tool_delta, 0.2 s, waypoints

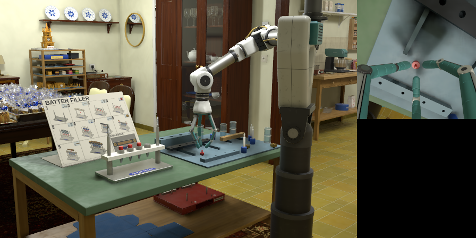R 105 454 1738, 0 100 0, 77 0 63, 27, tips 0 -20 200, 18 10 200, -18 10 200. Base. Camera 507, 0 19 98, 100 0 0

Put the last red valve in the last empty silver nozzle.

R500500503500500500500i500500500m501500500 B500500500
